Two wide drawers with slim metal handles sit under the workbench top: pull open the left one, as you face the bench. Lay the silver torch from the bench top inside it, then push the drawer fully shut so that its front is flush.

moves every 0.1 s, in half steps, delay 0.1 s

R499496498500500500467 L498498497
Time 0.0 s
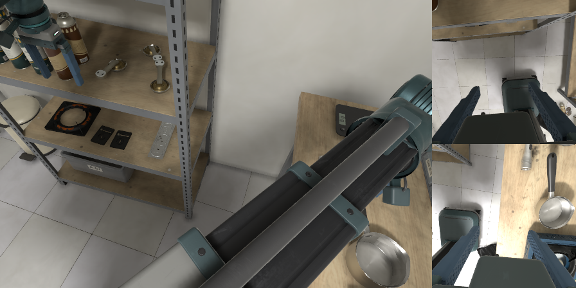C554 R568621308500600500597500476080e549558291 L411621383500600501597500475080e404558358

R499496506500500497500
R498496518500498490500
R500494539502496482500
R502492559502494472500
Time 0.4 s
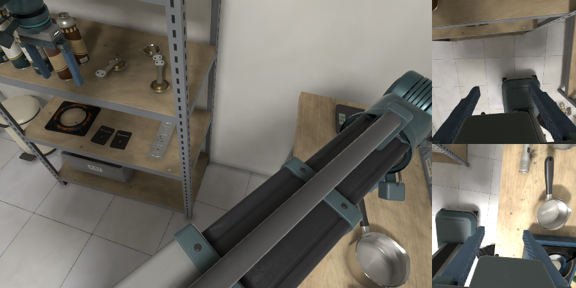C554 R568621311505600500597496477056e547558293 L411621383500600500597500475080e404558358

R503486574503494466500
R503480581504492461500
R504474580504492461500
R504468583504492461500
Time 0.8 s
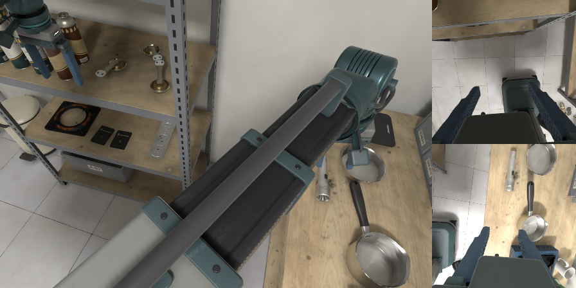C554 R569619327529596503594472481047e537558303 L411621383500600500597500475080e404558358

R504464583504492463500
R504460583504492463500
R503454581504492463500
R503448581504492461500
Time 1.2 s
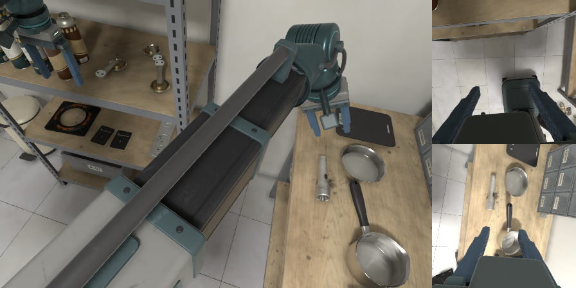C554 R570612344553585507585449485047e525558316 L411621383500600501597500475080e404558358

R503444581504492461500
R503440581505492462500
R501436582504492461500
R501432582503492462500
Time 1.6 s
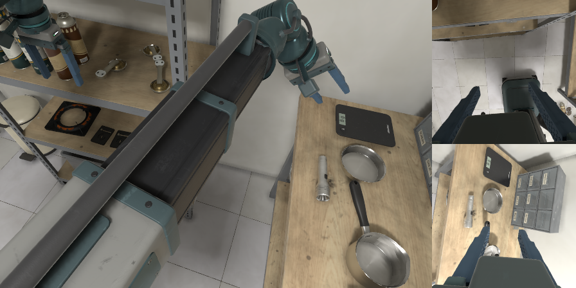C554 R571601361573567513569428488047e515558328 L410621383500600501597500475080e404558357

R501430582503492462500
R500428578504494463500
R499436564504494468500
R499452547503496476500 L499496498
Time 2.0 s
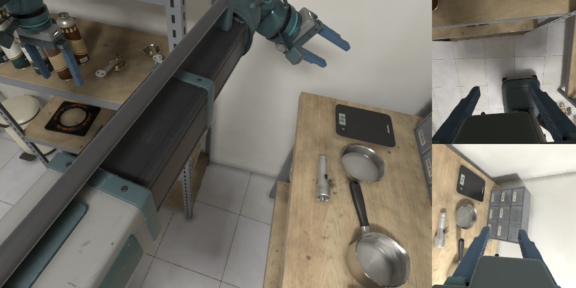C554 R571588379587546518548413489047e508558342 L410621383500600500597500475080e404558357

R498470526502496486500
R499484508501498494500
hold
hold
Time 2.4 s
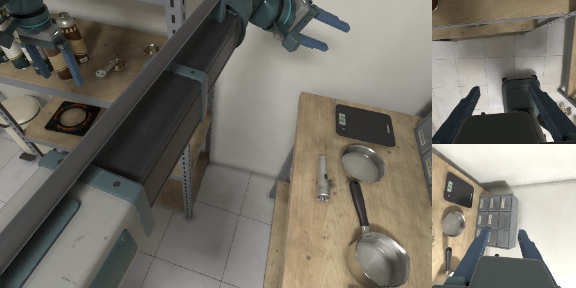C554 R571583384590538520541409489047e506558347 L410621383500600500597500475080e404558358

R500496497
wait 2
R499500498 L499500498
R499506498e501510502 L499506498e501510502
R499514498e501518502 L499514498e500518500
R499520498e500526500 L500522497e500526500
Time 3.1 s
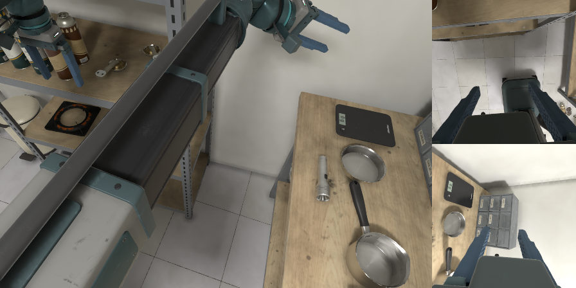C554 R571584384590538520541409489047e506559347 L410623383500600500597500475080e404559358

R499528498e500532500 L500528497e500532500
R498534497e500538500 L499534498e500538500
R499540496e500542500 L499542498e500542500
R500546497e501546502 L499548498e500546500
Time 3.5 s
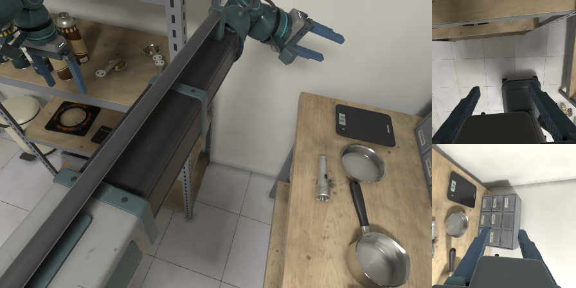C554 R571591384590539520541409489047e506565347 L410629383500600500597500475080e404565358

R499552498e504546502 L499552498e500546500
R499554498e504546502 L499556498e500546500
R498552497e501546502 L499556498e500546500
R500548497e501546502 L500556497e500546500
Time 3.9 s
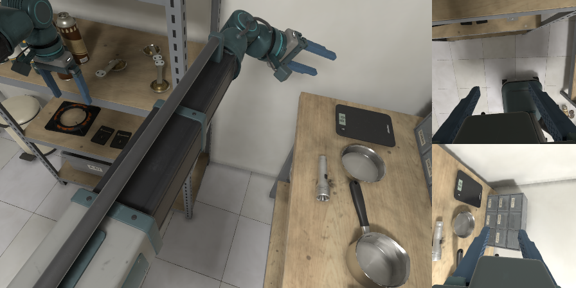C554 R571602384590540520542410490047e506575347 L410639383500600500597500475080e404575358

R499548498e501546502 L500556497e500546500
R499548498e501546502 L499556498e500546500
R499546498e500546500 L499554498e500546500
R499548498e501546502 L499558498e500546500
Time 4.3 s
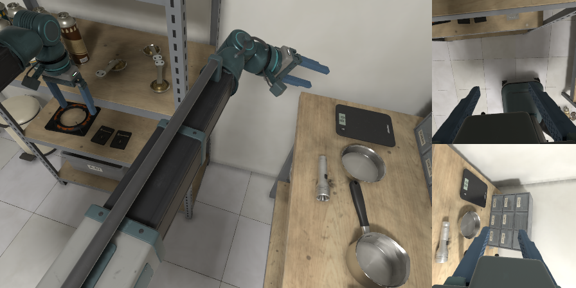C554 R571612384589540520543410490047e506585347 L411649383500600500597500475080e404585358

R499548498e501546502 L499558498e500546500
R498548497e501546502 L499558498e500546500
R498546497e500546500 L499554498e500546500
R499546498e500546500 L498556497e500546500
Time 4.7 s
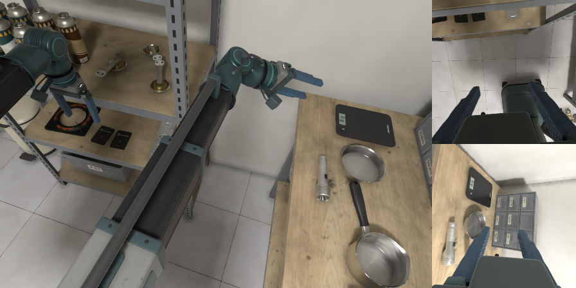C554 R571622384589540520543410490047e506595347 L411659383500600500597500475080e404595358

R500546497e501546502 L499556498e500546500
R500548497e501546502 L499558498e500546500
R499550498e501546502 L500558497e500546500
R499546498e501546502 L500554497e500546500
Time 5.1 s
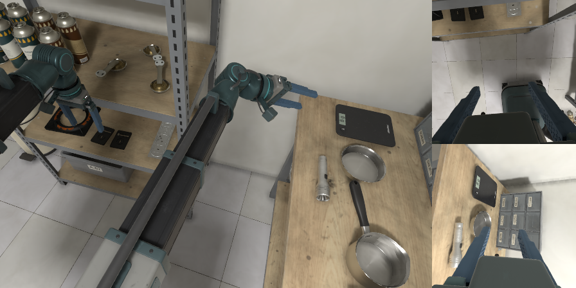C554 R571632383589540520542410490047e506605347 L410669383500600500597500475080e404605358

R499546498e501546502 L499556498e500546500
R499548498e501546502 L499556498e500546500
R499548498e501546502 L499556498e500546500
R499548498e501546502 L499556498e500546500
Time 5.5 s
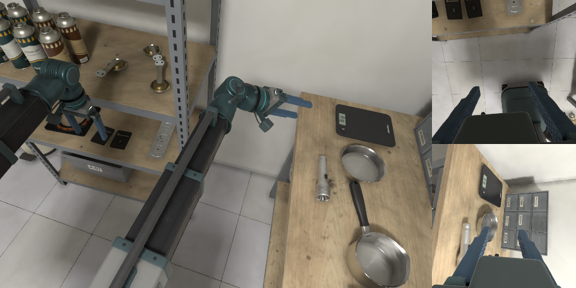C554 R571642384589540520542410490047e506615347 L410679383500600500597500475080e404615358

R499548498e501546502 L499556498e500546500
R499548498e501546502 L499556498e500546500
R499548498e501546502 L499558498e500546500
R500546497e500546500 L499556498e500546500
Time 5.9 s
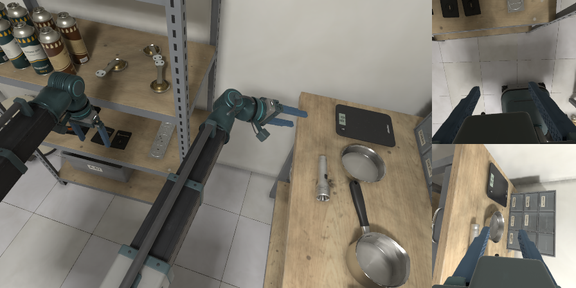C554 R571652384589540520542410490047e506625347 L410689383500600500597500475080e404625358

R500548497e500546500 L499556498e500546500
R499548498e500546500 L500556497e500546500
R499548498e500546500 L500556497e500546500
R499548498e500546500 L500556500e501546502
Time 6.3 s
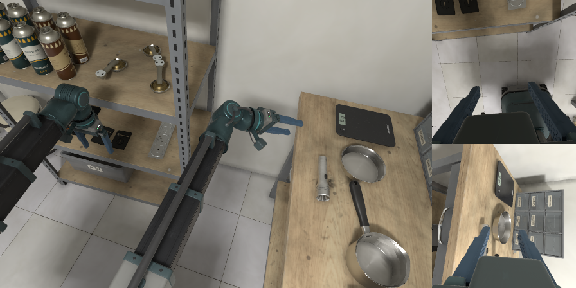C554 R571662384589540520543410490047e506635347 L410699383500600500597500475080e404635358

R499548498e500546500 L500556500e501546502
R499548498e500546500 L499556498e500546500
R499546498e500546500 L499556498e500546500
R499544498e500546500 L499554498e500546500
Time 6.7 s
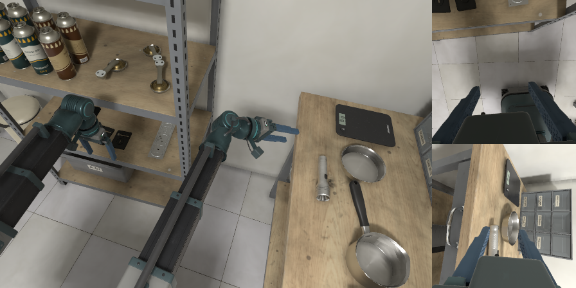C554 R571672384589540520543410490047e506645347 L410710383500600500597500475080e404645358

R499540498e500546500 L499548498e500546500
R499534498e497544500 L499542498e500544500
R499526498e497534500 L499532498e500534500
R499516498e500522500 L499518498e500522500
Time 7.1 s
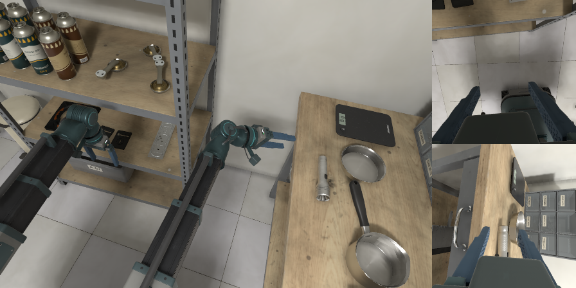C554 R571681384590538520541409489047e506655347 L410719383500600500597500475080e404655358

R500508497e500512500 L499508498e500512500
hold
hold
R499496498
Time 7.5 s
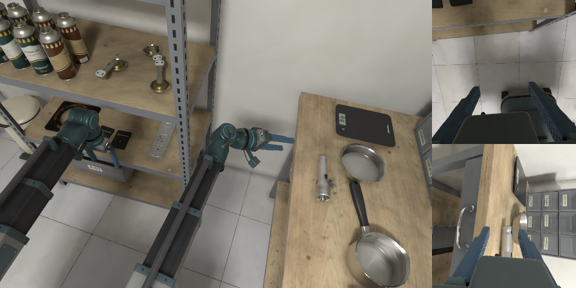C554 R571683384590538520541409489047e506658347 L410721383500600500597500475080e404658358

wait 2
R499498498 L502500499
R499506498e500510500 L502508499e500510500
R499518498e500522500 L499518498e500522500
R499530498e500534500 L499532498e500534500
R499542498e501542502 L499544498e500542500
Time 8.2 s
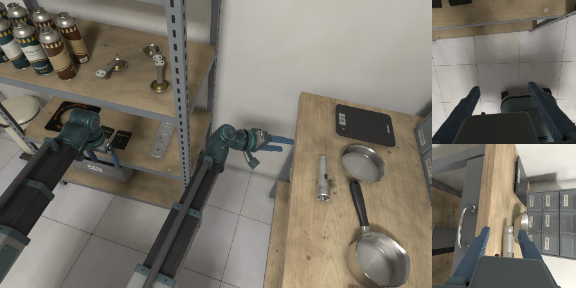C554 R571685384590538520541409489047e506660347 L411723383500600500597500475080e404660358

R499552498e503548500 L499554498e500548500
R499554498e504546502 L499556498e500546500
R500552497e503546500 L499556498e500546500
R500550497e503546500 L500558500e500546500
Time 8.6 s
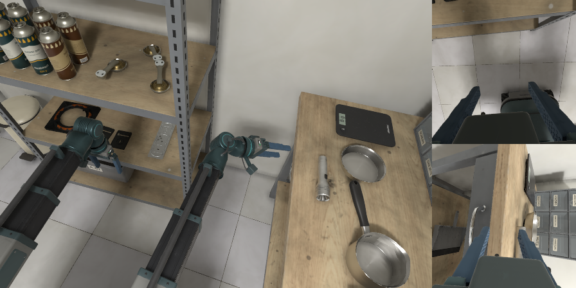C554 R571695384590540520542410490047e506670347 L410733383500600500597500475080e404670358

R499548498e501546502 L500556500e500546500
R499546498e500546503 L499554498e500546500
R499548498e501546502 L499556498e500546500
R499548498e501546502 L499558498e500546500
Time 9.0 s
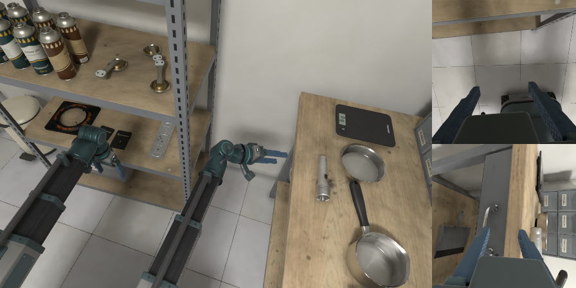C554 R571705383589540520542410490047e506680347 L410743383500600500597500475080e404680358

R500548500e501546502 L500556500e500546500
R500546500e501546502 L499556498e500546500
R499548498e501546502 L500556497e500546500
R499548498e500546500 L500556497e500546500
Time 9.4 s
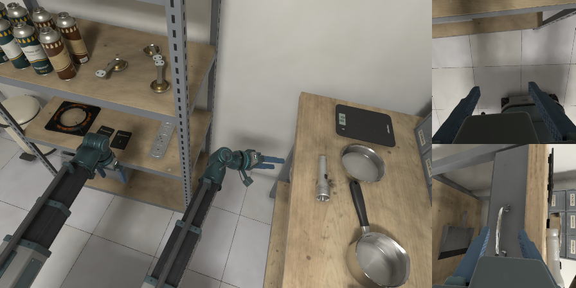C554 R571715384589540520542410490047e506690347 L410753383500600500597500475080e404690358

R499542498e498546501 L500550500e500546500
R499532498e497544500 L500540500e501544502
R499518498e497528500 L499524498e500528500
L499506498
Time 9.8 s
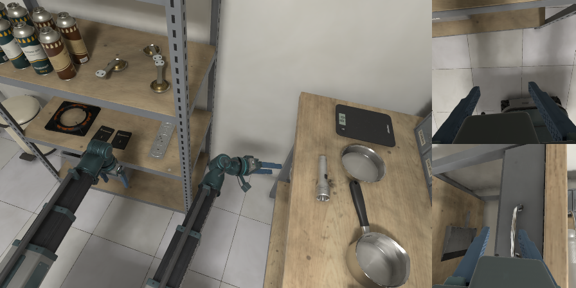C554 R571724383590539520541410489047e506700347 L410763383500600500597500475080e404700358

hold
hold
hold
R515496497
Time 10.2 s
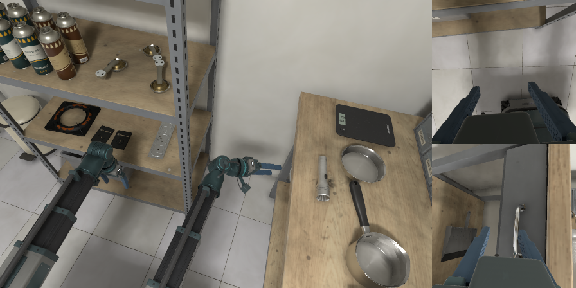C554 R571725383590538520541409489047e506701347 L410764383500600500597500475080e404701358

R531496495
R551498493500498500500
R561498494
R562496491
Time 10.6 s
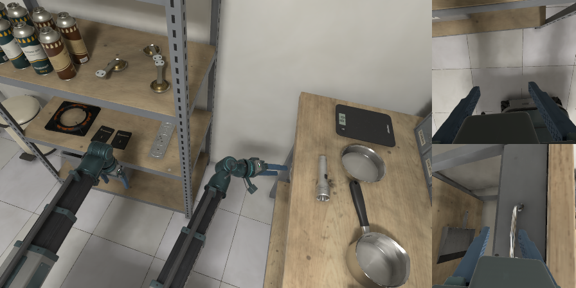C554 R578725383590539521541409490047e511701346 L410764383500600500597500475080e404701358

R548496491
R533496492
R520496493
R509496496
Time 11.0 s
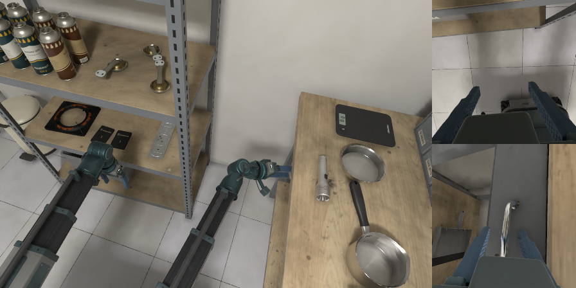C554 R588725381590539521541409490047e520701345 L410764383500600500597500475080e404701358

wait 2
R499496498500500500460
R499496498500500500460
R499496498500500500460
hold
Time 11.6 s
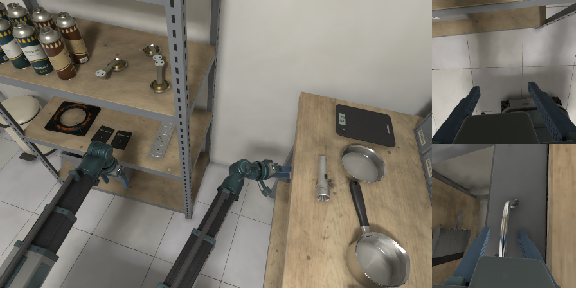C554 R589725381590539521541409490047e522701345 L410764383500600500597500475080e404701358

R499496498500500500460
R499496498500500500470
hold
hold
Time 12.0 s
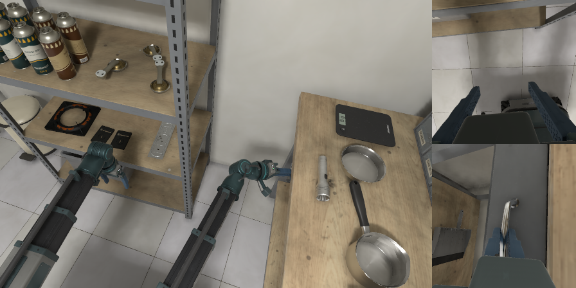C554 R588726381590539521541410490012e521701345 L410764383500600500597500475080e404701358

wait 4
R491494501
R479494505
R458494510500498500500
R437494515
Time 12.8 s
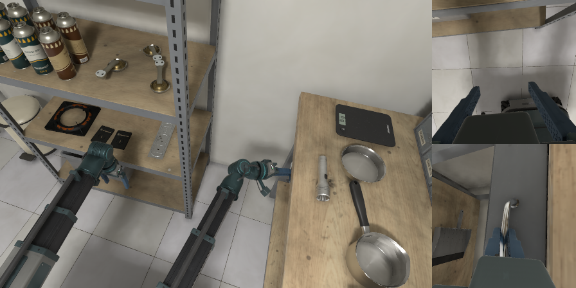C554 R587726381590538520541409490011e521701345 L411764383500600500597500475080e404701358

R416494519
R406494522500498500500 L499498498
R404494523
R406494522
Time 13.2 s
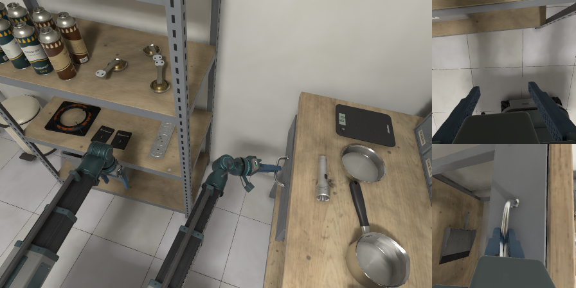C554 R571726385590538520541409489011e509701348 L410764383500600500597500475080e404701358

R408494522 L497496500
R410494521 L497496500
R408494522
R410494521
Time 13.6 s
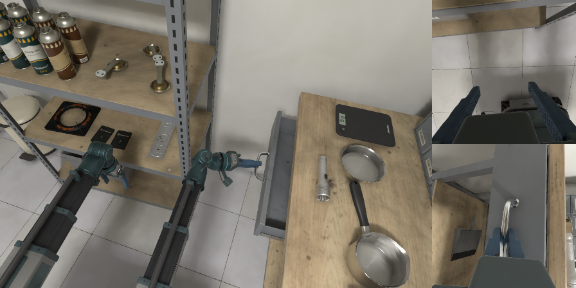C554 R553726390590538520541409489011e493701352 L410764383500600500597500475080e404701358

R420494519
R435494516
R454494510
R470494506
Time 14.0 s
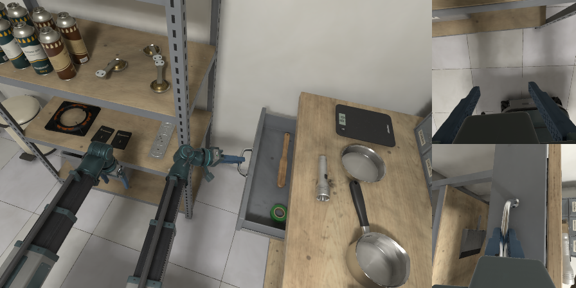C554 R538726394590538520541410489011e479701355 L410764383500600500597500475080e404701358

R487494502
R494494499
hold
hold
R497494500500498500523
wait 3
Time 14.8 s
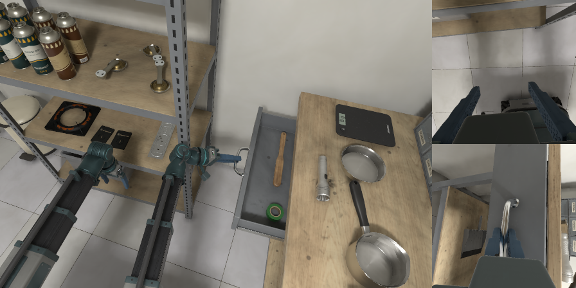C554 R535726394590538521541410489011e476701356 L410764383500600500597500475080e404701358

hold
hold
hold
hold
R492496496500500500522
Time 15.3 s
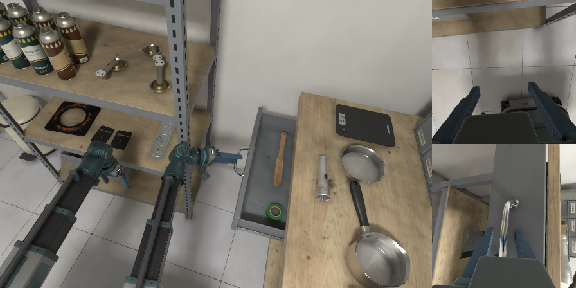C554 R535725395590538521541409490034e476701356 L410764383500600500597500475080e404701358

R477496492
R464496491
R459496490
R467498491
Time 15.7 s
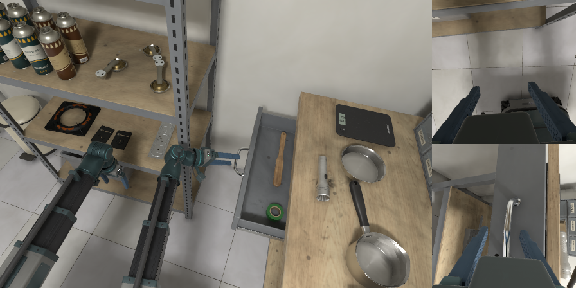C554 R530725393590538521541409490056e472701355 L410764383500600500597500475080e404701358

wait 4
R499496498
hold
hold
R499494498 L502494499
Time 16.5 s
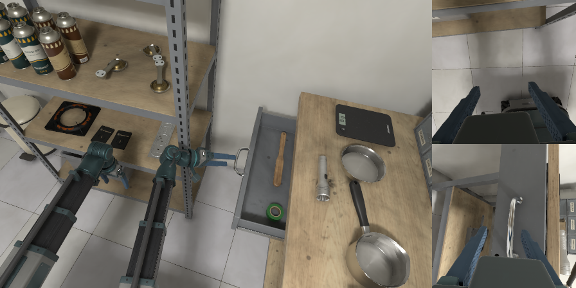C554 R527725392590538521541409490056e469701354 L410764383500600500597500475080e404701358

R499486498e500490500 L502488499e500490500
R499476498e500482500 L499478498e500482500
R500466497e500470500 L499468498e500470500
R500458497e500462500 L499458498e500462500
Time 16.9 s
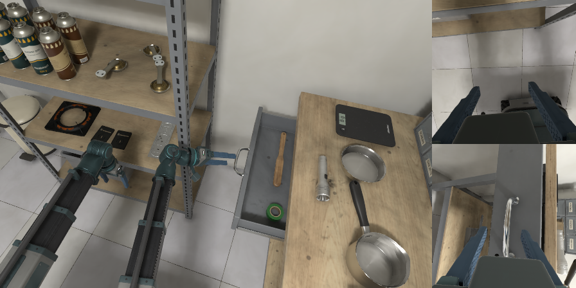C554 R527723392590538521541409490056e469699354 L410761383500600500597500475080e404699358

R500450497e500456500 L500448500e500456500
R500440500e498454501 L500440500e500454500
R500436500e497454500 L500436500e500454500
R499440498e497454500 L500436497e500454500
